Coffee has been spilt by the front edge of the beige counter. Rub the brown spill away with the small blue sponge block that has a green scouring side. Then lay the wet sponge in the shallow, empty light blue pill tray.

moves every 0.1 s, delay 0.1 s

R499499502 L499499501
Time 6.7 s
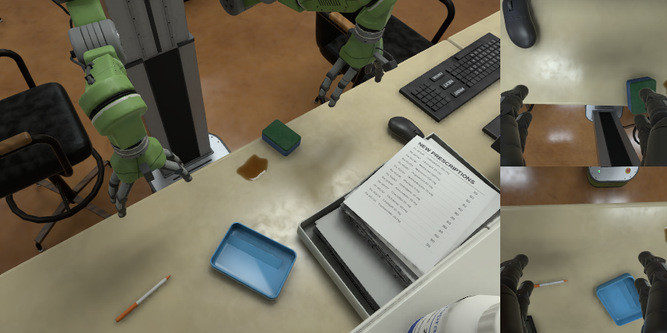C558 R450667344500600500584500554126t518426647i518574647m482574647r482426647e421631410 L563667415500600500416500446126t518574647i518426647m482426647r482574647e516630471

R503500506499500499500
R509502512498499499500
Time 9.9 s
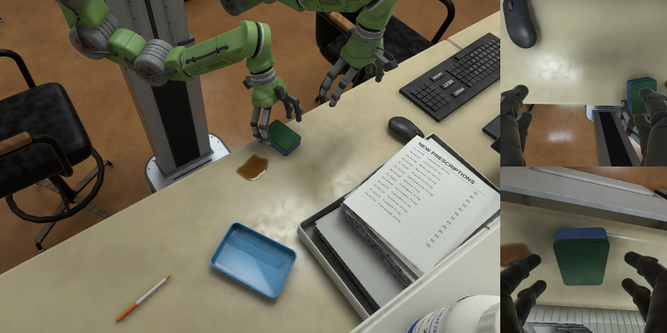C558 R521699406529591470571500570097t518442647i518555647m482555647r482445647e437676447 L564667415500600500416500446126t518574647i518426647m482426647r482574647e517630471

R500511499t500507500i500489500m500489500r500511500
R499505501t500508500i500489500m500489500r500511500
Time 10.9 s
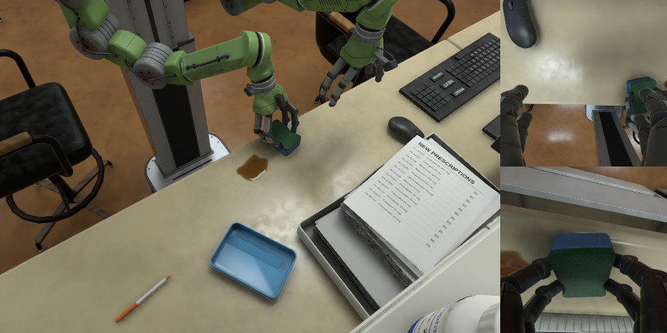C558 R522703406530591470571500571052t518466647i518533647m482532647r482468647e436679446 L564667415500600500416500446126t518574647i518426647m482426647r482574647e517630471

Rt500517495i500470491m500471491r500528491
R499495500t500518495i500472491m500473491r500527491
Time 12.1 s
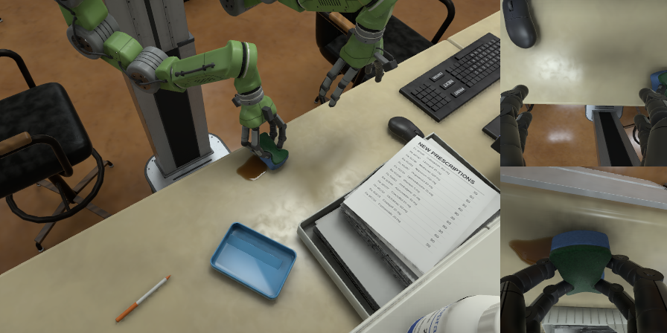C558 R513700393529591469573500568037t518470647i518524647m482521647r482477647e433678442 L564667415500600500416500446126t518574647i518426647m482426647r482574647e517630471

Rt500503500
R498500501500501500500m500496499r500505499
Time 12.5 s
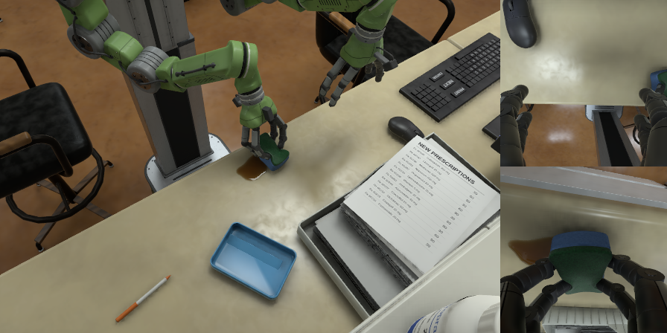C558 R513701393528591469574500568041t518468647i518525648m482523648r482475648e433678442 L564667415500600500416500446126t518574647i518426647m482426647r482574647e517630471

Rm500496499
R499503501
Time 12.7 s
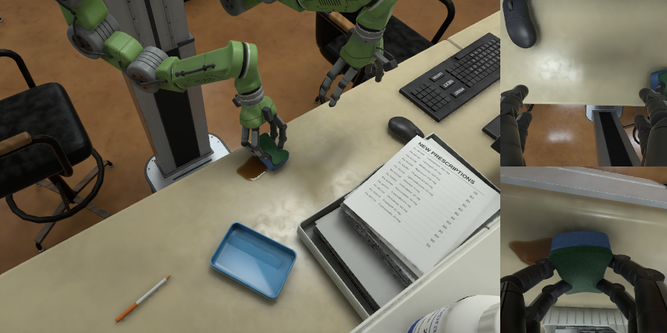C558 R513701393528591469574500567042t518468647i518526648m482523647r482475648e433678442 L564667415500600500416500446126t518574647i518426647m482426647r482574647e517630471

R499508501
R495509499
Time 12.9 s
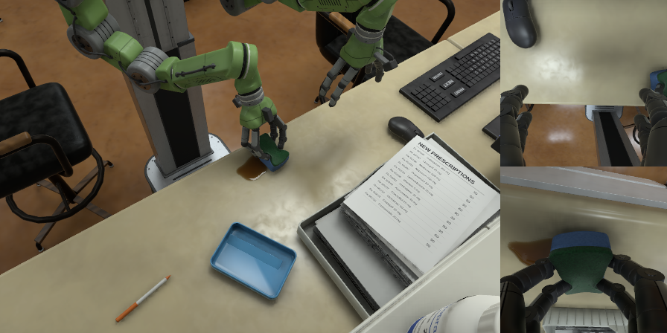C558 R513702393528591469574500567042t518468647i518526648m482524648r482475648e433678442 L564667415500600500416500446126t518574647i518426647m482426647r482574647e517630471

R490506496
R483504490
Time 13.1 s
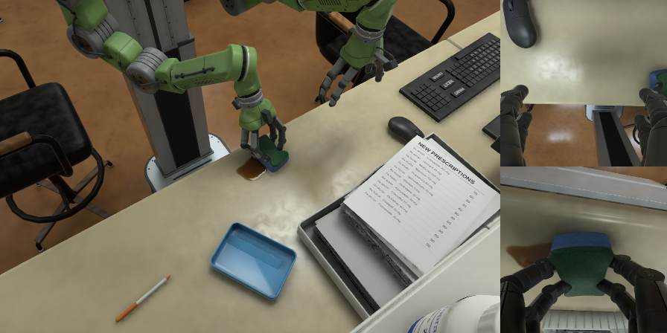C558 R513703392529591469574500568042t518468647i518526648m482524648r482475648e432679443 L564667415500600500416500446126t518574647i518426647m482426647r482574647e517630471

R475503484
R468503480e483503498
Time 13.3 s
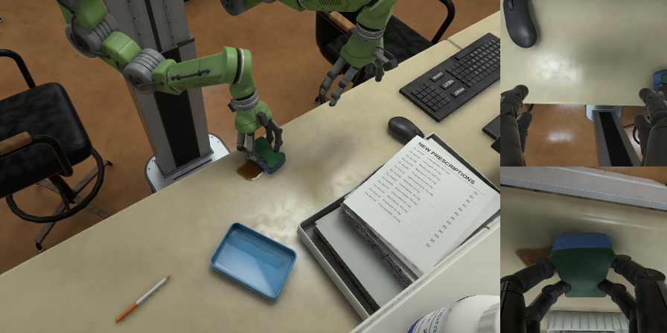C558 R509703390529590469574500568042t518469647i518527648m482525648r482475648e430680443 L564667416500600500416500446126t518574647i518426647m482426647r482574647e517630471

R464502478e481503499
R464502478e483503499
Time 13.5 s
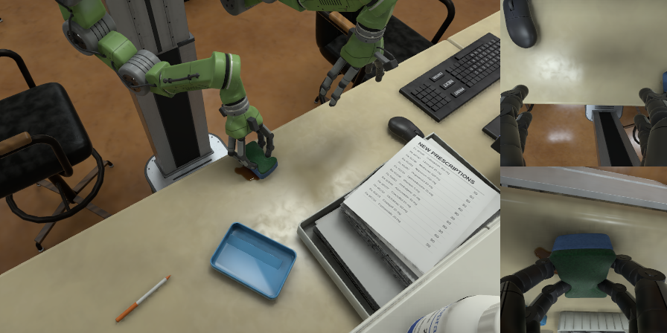C558 R503704386529590469574500568042t518469647i518527648m482525648r482475648e427681442 L564667415500600500416500446126t518574647i518426647m482426647r482574647e517630471

R467502480e486503499
R474502483e489500498
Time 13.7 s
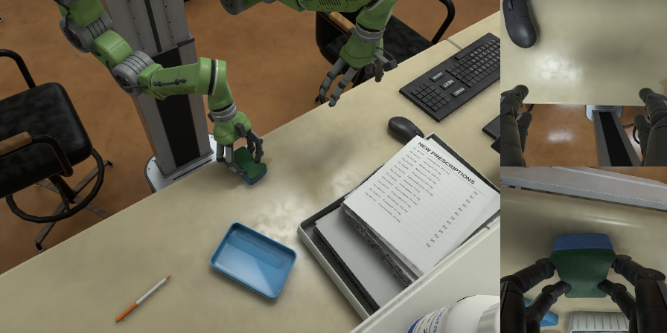C558 R496704382529590469574499568042t518469647i518527648m482525648r482475648e423682442 L564667415500600500416500446126t518574647i518426647m482426647r482574647e517630471

R483502487
R494502492
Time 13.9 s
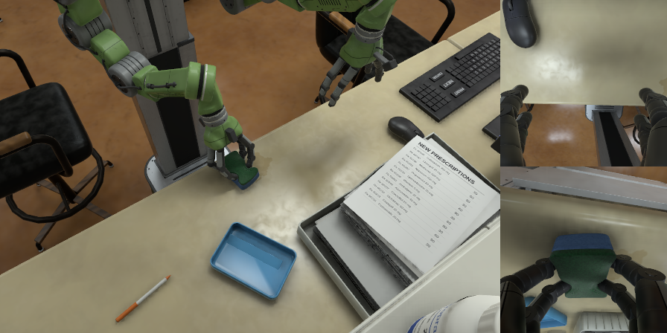C558 R491704379529590469573499568042t518469647i518527648m482525648r482475648e420682442 L563667415500600500416500446126t518574647i518426647m482426647r482574647e517630471

R504502499
R514502506
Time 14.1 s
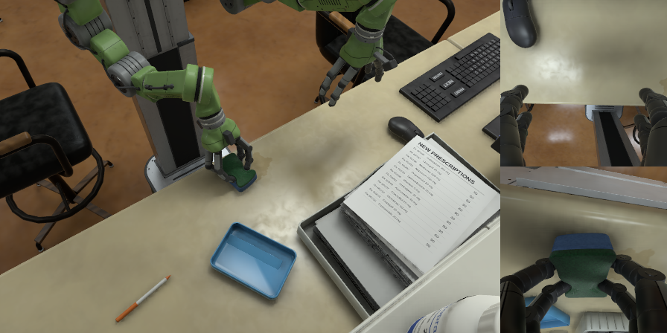C558 R491704378529591469574500568042t518469647i518527648m482525648r482475648e420682441 L564667416500600500416500446126t518574647i518426647m482426647r482574647e517630471

R523502513
R529502519i500493498
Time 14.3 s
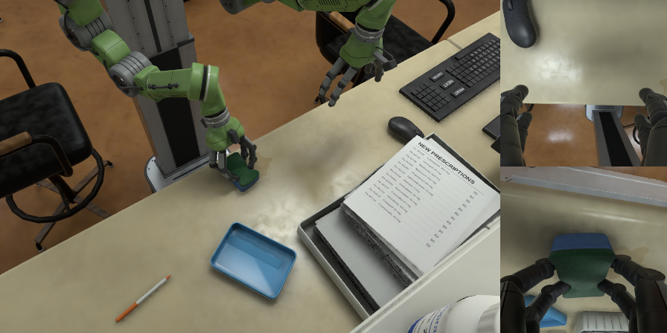C558 R494704379529590469574500567042t518469647i518527648m482525648r482474648e421681441 L563667415500600500416500446126t518574647i518426647m482426647r482574647e517630471

R533501523
R534501524
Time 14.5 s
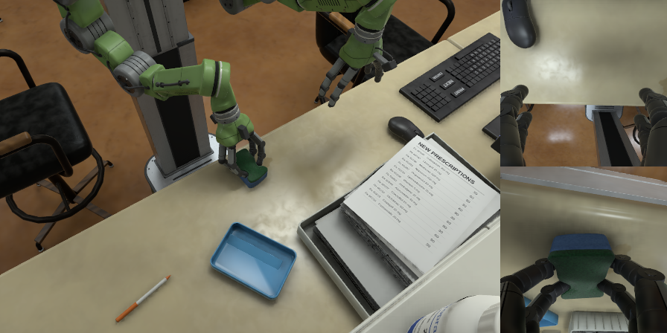C558 R501704383528591468574500567042t518468647i518526648m482525648r482473648e424681441 L563667415500600500416500446126t518574647i518426647m482426647r482574647e517630471

R531501523
R524501517
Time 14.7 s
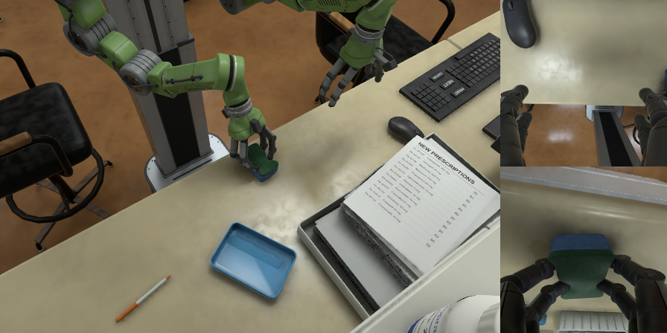C558 R508704387528591468574500567042t518468647i518526648m482525648r482473648e428680441 L564667415500600500416500446126t518574647i518426647m482426647r482574647e517630471

R517501510
R507501502
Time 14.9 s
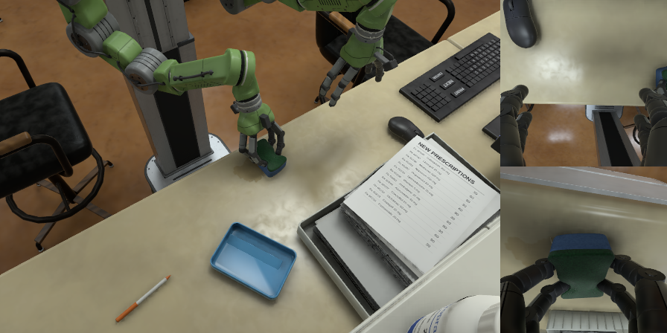C558 R513704390528591468574501567042t518468647i518526648m482525648r482473648e432679442 L564667416500600500416500446126t518574647i518426647m482426647r482574647e517630471

R498501495
R486502488
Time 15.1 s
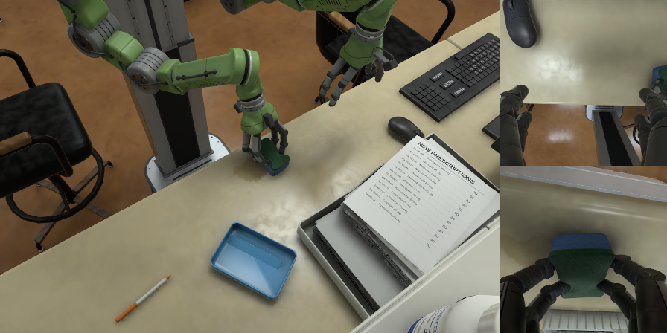C558 R514704390528591468574500567042t518468647i518526648m482525648r482473648e433679442 L564667415500600500416500446126t518574647i518426647m482426647r482574647e517630471

R477502484
R469502480
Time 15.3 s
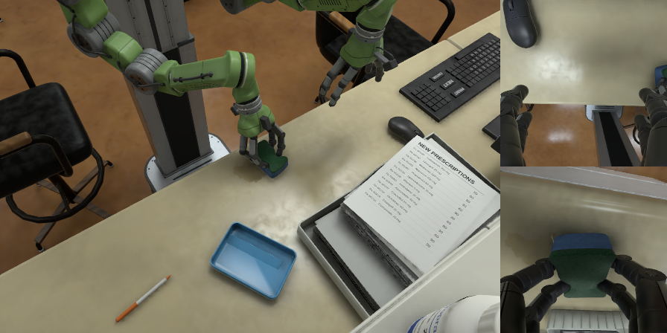C558 R511704387529591469574500568042t518469647i518527648m482525648r482474648e432679441 L564667416500600500416500446126t518574647i518426647m482426647r482574647e517630471

R464501478
R464502478
